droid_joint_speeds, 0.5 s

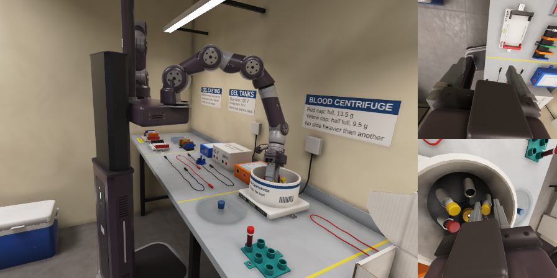R joints 44 58 30 69 -42 39 75, 285 -536 105, -39 -21 -90, -91 -8 41, 28. L joints 62 3 34 118 0 26 8, 192 433 296, 0 -1 -100, 94 -34 0, 94. Torso joints 861. Base. Camera -461 -993 464, 65 73 -23, 76 -65 5

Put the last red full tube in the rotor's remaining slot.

[-0.04, -0.14, -0.04, 0.09, 0.11, 0.07, -0.07, 0.65, 0.00, 0.00, 0.00, 0.00, 0.00, 0.00, 0.00, 0.00, 0.000, 0.000, 0.000, 0.000]
